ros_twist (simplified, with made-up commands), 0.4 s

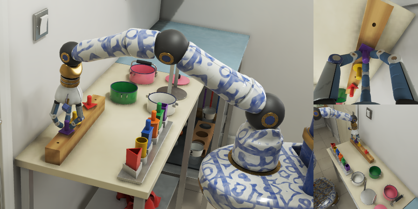R 626 -227 92, 4 -9 -100, 81 -57 9, 23, tips 0 -19 146, 17 10 146, -17 9 146. Base. Camera 612 1194 885, -17 -88 -44, -98 14 10

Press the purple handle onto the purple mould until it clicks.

twist: {linear: {x: 0.000, y: 0.000, z: -0.003}, angular: {x: 0.00, y: 0.00, z: 0.00}}
gripper: {position: 0.023}
thumb: {thumb_x: 0.000, thumb_y: 0.002, thumb_z: 0.002}
index: {index_x: -0.003, index_y: -0.001, index_z: 0.001}
middle: {middle_x: -0.001, middle_y: 0.002, middle_z: 0.001}
cmd_vel: {linear: {x: 0.000, y: 0.000}, angular: {z: 0.000}}
